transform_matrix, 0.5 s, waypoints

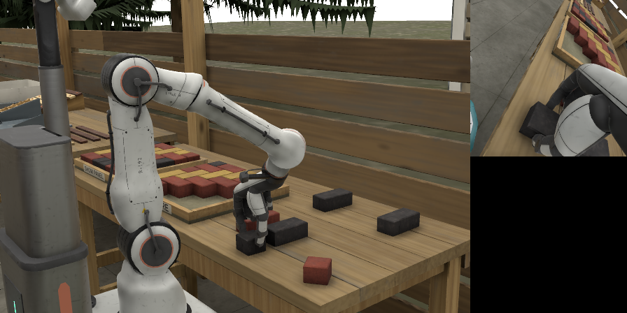R 395 71 45, 0 0 -100, 8 100 0, 31, tips 21 30 176, 22 103 178, 9 61 99, -14 57 89, -30 57 80. Base. Camera -478 -1096 630, 56 79 -25, 81 -59 -3
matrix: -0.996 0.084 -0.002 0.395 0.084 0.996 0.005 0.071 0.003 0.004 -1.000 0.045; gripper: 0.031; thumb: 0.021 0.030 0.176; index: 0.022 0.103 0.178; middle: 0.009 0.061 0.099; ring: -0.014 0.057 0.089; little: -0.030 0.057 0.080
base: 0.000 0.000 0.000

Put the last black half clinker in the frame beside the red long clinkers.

matrix: -0.996 0.084 -0.002 0.395 0.084 0.996 0.004 0.071 0.002 0.004 -1.000 0.059; gripper: 0.016; thumb: 0.024 0.068 0.165; index: 0.026 0.067 0.167; middle: 0.009 0.062 0.092; ring: -0.014 0.058 0.082; little: -0.030 0.058 0.074
